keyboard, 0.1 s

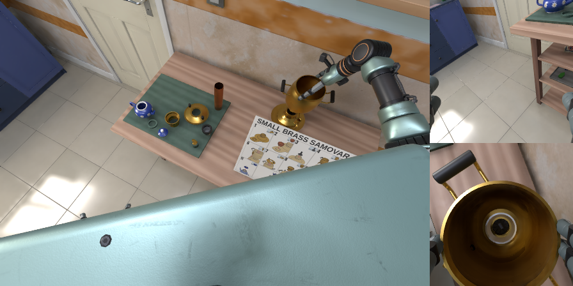R 391 610 520, -22 93 28, 70 -5 71, 116, tips 0 -69 146, 12 65 147, -12 65 147. L -409 763 50, -40 42 82, 91 30 29, 126, tips 0 75 145, 12 -74 147, -12 -74 147. Base. Camera 867, 0 91 41, 100 0 0

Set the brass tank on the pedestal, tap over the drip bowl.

R> x15
